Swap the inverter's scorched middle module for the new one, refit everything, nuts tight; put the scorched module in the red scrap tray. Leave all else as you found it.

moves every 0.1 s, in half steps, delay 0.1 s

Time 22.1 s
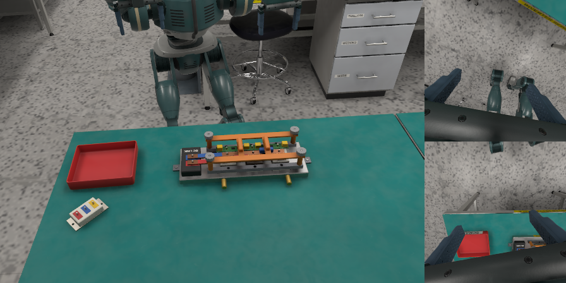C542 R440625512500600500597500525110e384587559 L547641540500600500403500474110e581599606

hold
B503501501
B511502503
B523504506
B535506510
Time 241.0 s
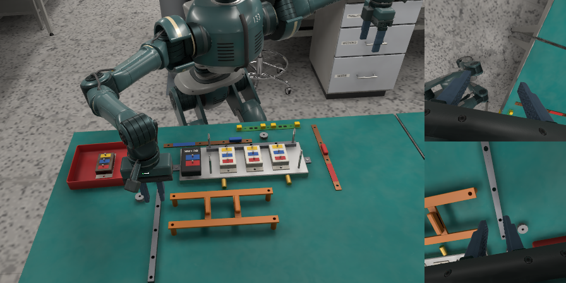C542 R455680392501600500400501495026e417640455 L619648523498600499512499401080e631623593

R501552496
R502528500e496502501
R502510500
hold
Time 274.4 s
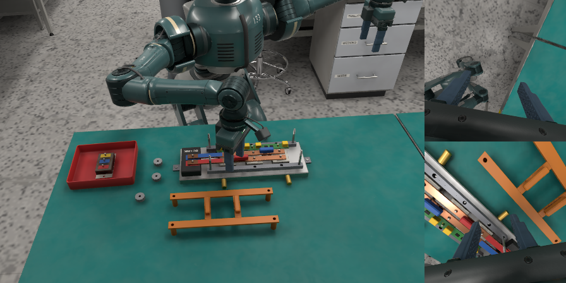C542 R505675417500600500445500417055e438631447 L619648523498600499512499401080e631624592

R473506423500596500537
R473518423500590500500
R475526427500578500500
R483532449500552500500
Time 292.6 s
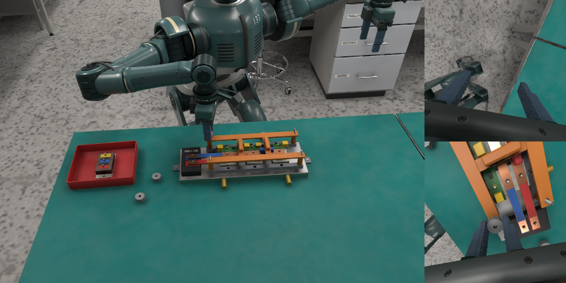C542 R488678449500600500476499403024e415634457 L619648523498600499512499401080e631624592

R502502500500626498500e500492502
R502502500500626498500
R502502500500626498500
R502502500502626498500
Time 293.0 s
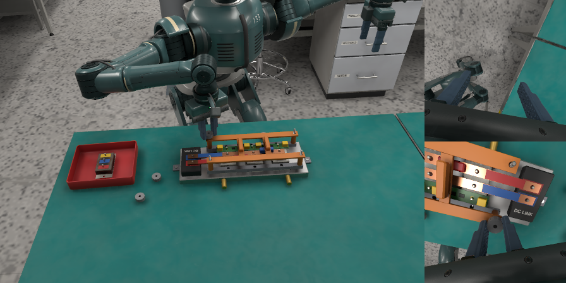C542 R488678449500600499409499459024e415633458 L619648523498600499512499401080e631624592

R502502500502626498500e500494502
R502500500500626498500
R502500500500624498500
R502500500500624498500
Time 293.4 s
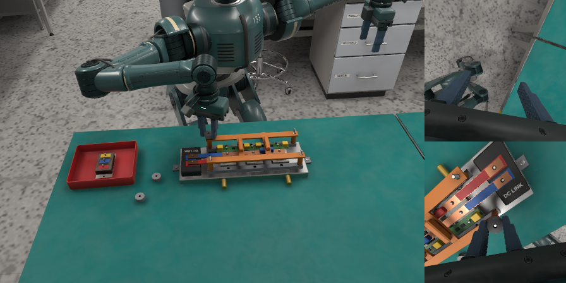C542 R488678449499600500411500546024e415632458 L619648523498600499512499401080e631624592

R502500500500616498500e497490504
R502500500500576498500
R502500500500522498510
R502500500500456498507
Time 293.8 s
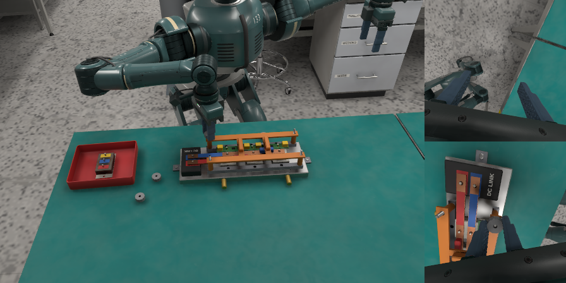C542 R488678449499600500459500591026e415630458 L619648523498600499512499401080e631624592

R500500500500404500500
R498500498500378500500
R500502498500376500500
R500500500498376498500e498502502
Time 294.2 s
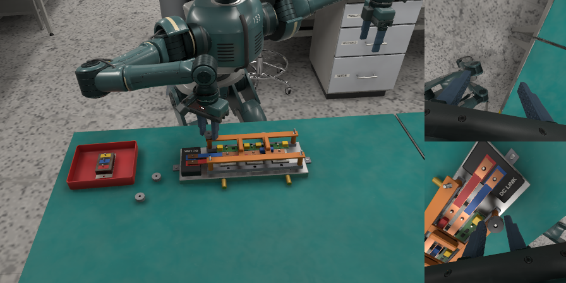C542 R489678449499600500417499555031e415632458 L619648523498600499512499401080e631624592

R500500502498376500500
R500498500500376500500
R500502500500376500500
R500500500500376500500e500502500
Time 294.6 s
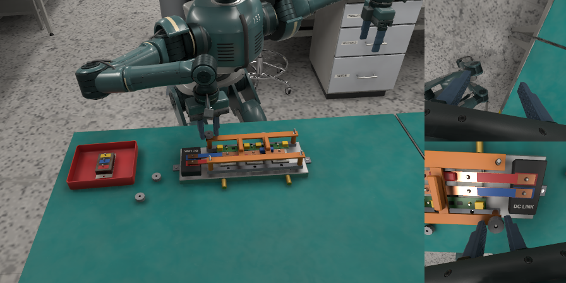C542 R489678449500600500409500459031e415633457 L619648523498600499512499401080e631624592

R500500500500374500500
R500500500500374500500
R500500500500376500500
R500500500500376500500e496498501
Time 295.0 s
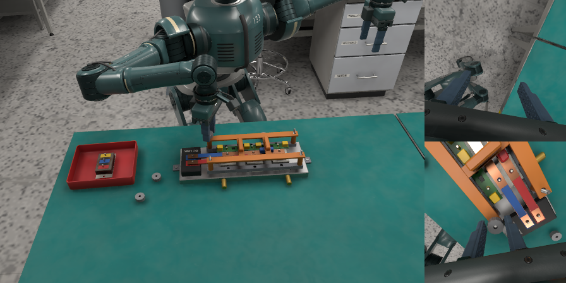C542 R489678449500600500465500406031e415634457 L619648523498600499512499401080e631624592

R500500500500376500500
R500500500500376500500
R500500500500374500500
R500500500500374498500
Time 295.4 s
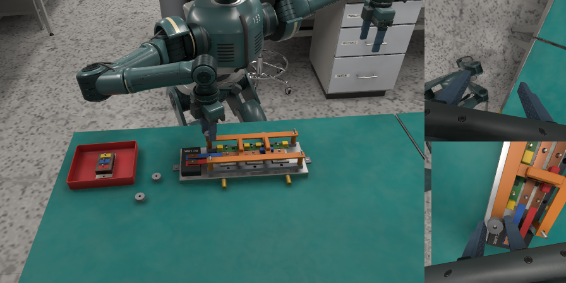C542 R489678449500600500551500414031e415634457 L619648523498600499512499401080e631624592

R500500500500376500500e498502500
R500500500500376500500
R500500500498374500500
R500502500500376500500
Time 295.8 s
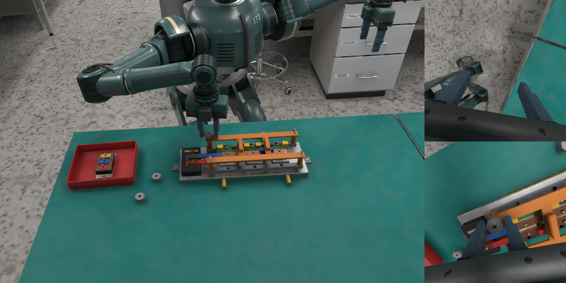C542 R489678449500600500600500498031e415635457 L619648523498600499512499401080e631624592

R500500500500376500500e498504500
R500500500500376500500
R500500500498384500500
R500500500500424500500
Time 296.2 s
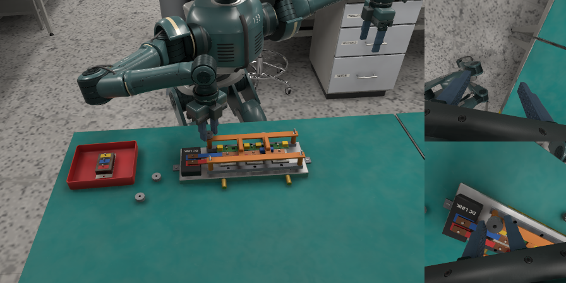C542 R489678449500600500565500576031e415637457 L619648523498600499512499401080e631624592

hold
hold
hold
R500500500500550500489e498494502
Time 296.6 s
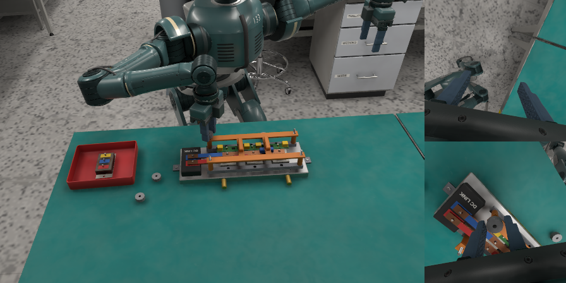C542 R489678449500600500546500589031e415637456 L619648523498600499512499401080e631624592

R500500500500600500500
R500500500500624500500
R500500500500624500500e500492502
R500500500500624500500
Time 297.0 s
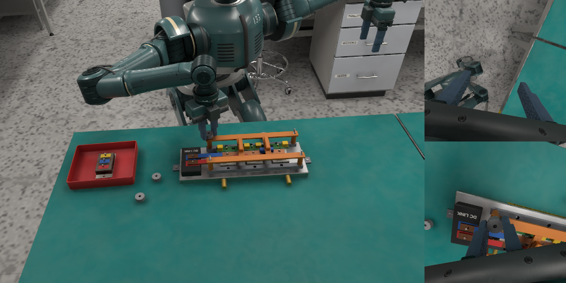C542 R488678449500600500591500540024e415636457 L619648523498600499512499401080e631624592

R502500500500624500495
R502500500502626500500
R502500500502624500500e500494500
R502500500500624500500
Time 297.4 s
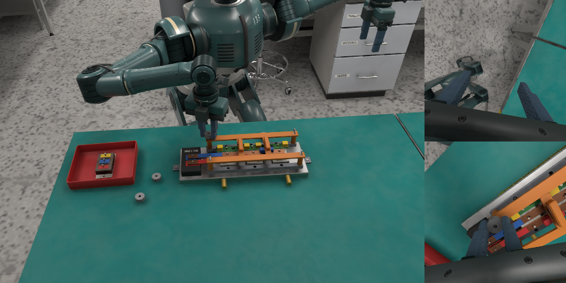C542 R488678449500600500589500454023e415636457 L619648523498600499512499401080e631624592

R502500500500624500500
R502500500500624500500
R502500500500626500500e500490502
R502498500500626500500
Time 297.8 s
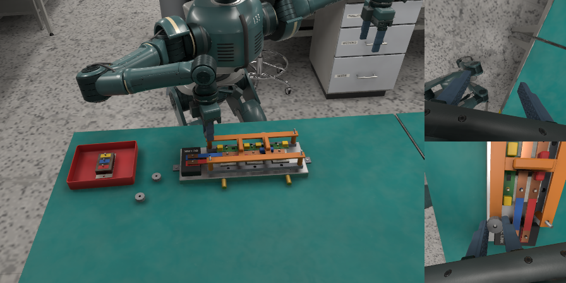C542 R488678449500600500520500402023e415635457 L619648523498600499512499401080e631624592

R502498500500626500500
R502498500500624498500
R502498498500624498500
R502498498500624500500e498490502
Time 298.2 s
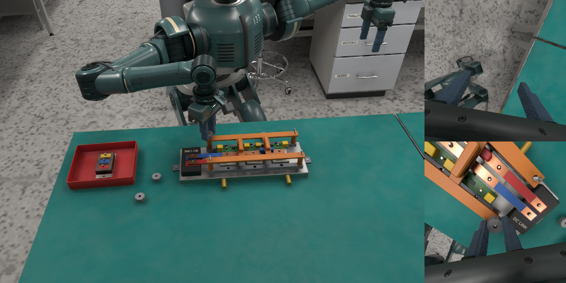C542 R488678449500600500435500424023e415634457 L619648523498600499512499401080e631624592

R502498498500624500500
R502498498500624500500
R502498498500626500500
R502498498500626500500
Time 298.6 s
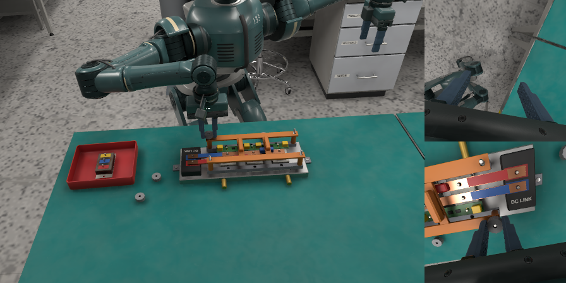C542 R488678449499600500400499503023e415632458 L619648523498600499512499401080e631624592

R502498498500624500500e498490502
R500498498500624500500
R500498498500616500500
R500498498500576500500
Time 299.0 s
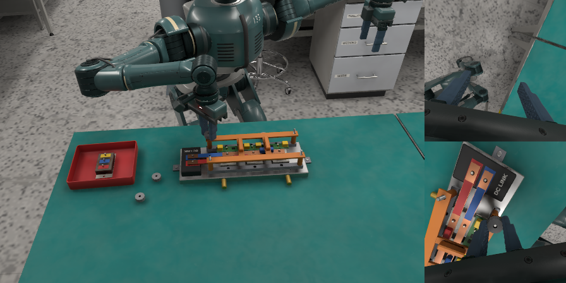C542 R488678449500600500440500580023e415631458 L619648523498600499512499401080e631624592

R500498498500522500510
R500498498500456500508
R500500500500404500500e500502500
R500500502500380500500
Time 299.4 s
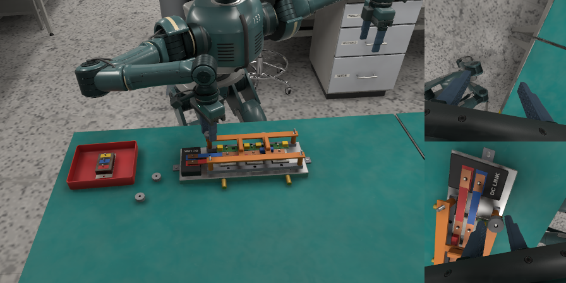C542 R489678449500600500439500580031e415631458 L619648523498600499512499401080e631624592

R500500502500376500500
R500500500500376500500e500502500
R500500500500376500500
R500500500500376500500
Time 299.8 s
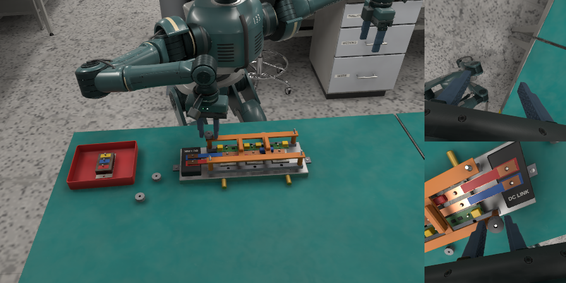C542 R489678449500600500400500503031e415632458 L619648523498600499512499401080e631624592

R500500500500374500500
R500500500500376500500e498502500
R500500500500376500500
R500500500500376500500
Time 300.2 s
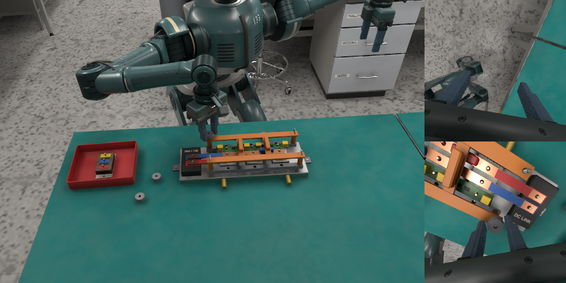C542 R489678449500600500435500424031e415633457 L619648523498600499512499401080e631624592

R500502500500376500500
R500500500500374498500e498500502
R500500500500374498500
R500498500500376500500
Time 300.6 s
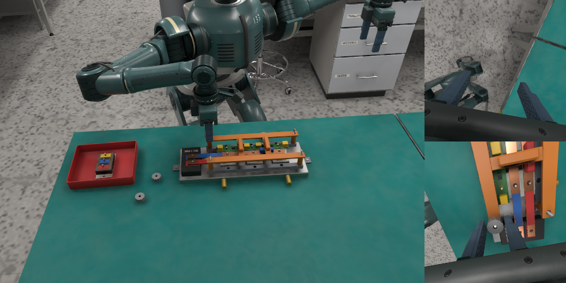C542 R489678449500600500520500402031e415634457 L619648523498600499512499401080e631624592

R500500500500376500500
R500500500500376500500
R500500500498376500500e500502500
R500500500498374500500
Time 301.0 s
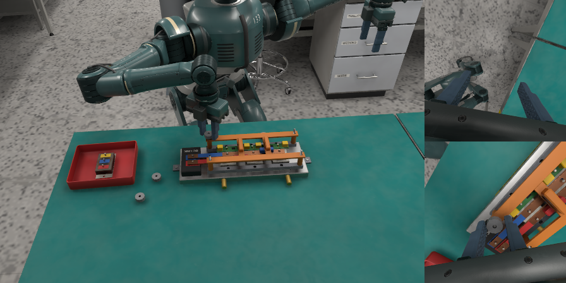C542 R488678449500600500589500454031e415635457 L619648523498600499512499401080e631624592

R500500500500376500500
R498502500500376500500e502500500
R500500500500376500500
R500500500500376500500
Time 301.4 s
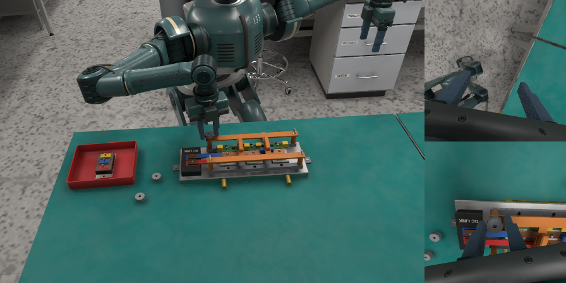C542 R488678449500600500591500541031e415636457 L619648523498600499512499401080e631624592

R500500500500382500500
R500500500500424500500
R500500500500470500500
hold
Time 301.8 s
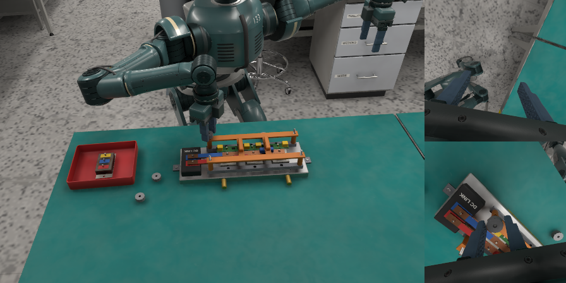C542 R488678449500600500546500589031e415637457 L619648523498600499512499401080e631624592

hold
R500500500500552500489
R500500500500600500500e500490502
R500500500500624500500
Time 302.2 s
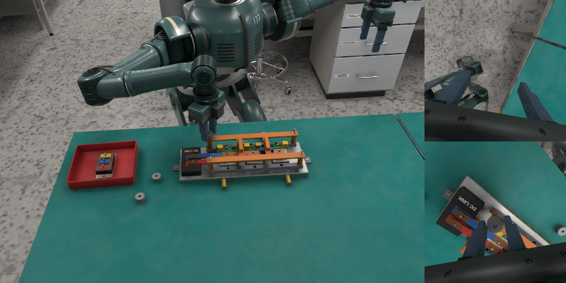C542 R489678449500600500565500576026e415637457 L619648523498600499512499401080e631624592

R500500500500624500492
R500500500500624500500
R502500502500624500500
R502500502502626500504e498492502
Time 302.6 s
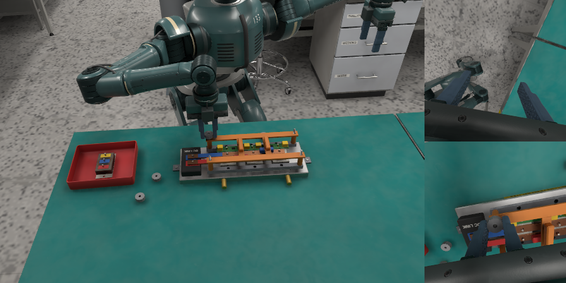C542 R488678449500600500600500497025e415636457 L619648523498600499512499401080e631624592

R502500502502624500500
R502500500502624500500
R502500500502624500500
R502498500502624500500e500494500
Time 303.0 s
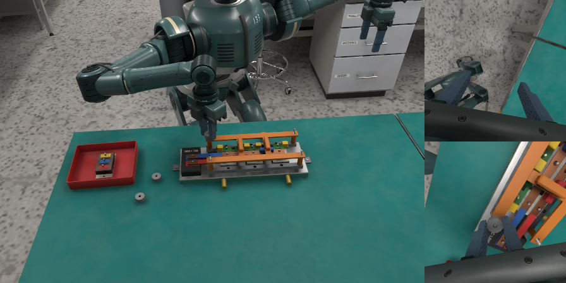C542 R488678449500600500560500420025e415635457 L619648523498600499512499401080e631624592

R502498500502626500500
R504498501502626500500
R504498501502624498500e500492502
R504498499500624498500
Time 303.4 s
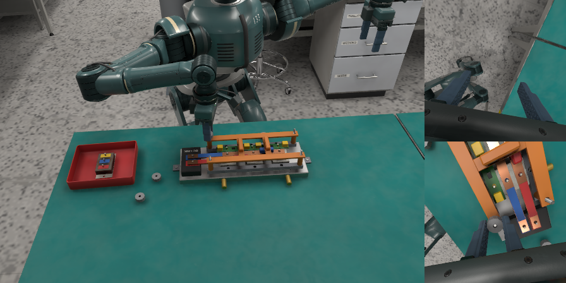C542 R488678449499600500474499403025e415634457 L619648523498600499512499401080e631624592

R504498499500626498500
R502498498500626498500
R502498498500624498500e500492502
R502498498500624498500
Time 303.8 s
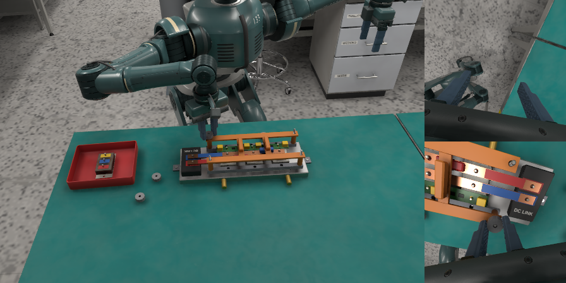C542 R488678449499600500409499460025e415633457 L619648523498600499512499401080e631624592

R502498498500624498500
R502498498500624498500
R502498498500626498500e497492504
R500498498500626498500
